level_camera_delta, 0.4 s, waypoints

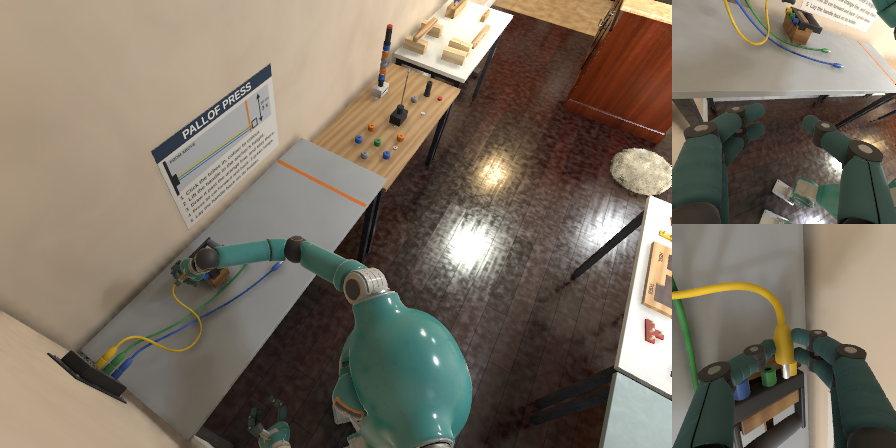R -503 1268 652, -59 80 13, -68 -58 45, 14, tips 0 -16 144, 12 15 146, -12 15 146. L -156 1242 216, -39 52 76, 75 -30 59, 40, tips 0 29 145, 12 -28 146, -12 -28 146. Base. Camera 1405, 4 81 58, 100 -4 0

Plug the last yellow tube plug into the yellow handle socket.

R450545501508496511486t500531482i500473486m500475487 L500500500500500500501t500500500i500500500m500500500 B500500500
